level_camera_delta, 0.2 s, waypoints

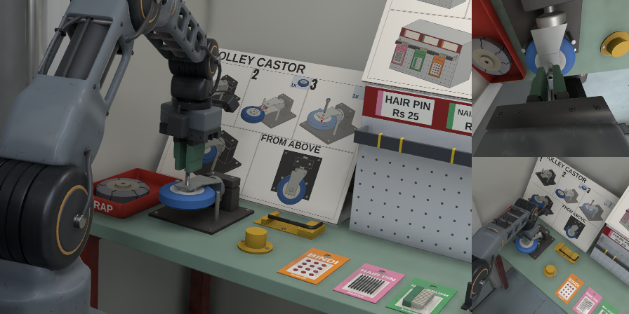R -57 409 1325, 0 100 1, 85 0 -52, 12. Camera 1342, 2 28 96, 100 -6 0

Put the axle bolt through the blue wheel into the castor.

R500506500500500500488
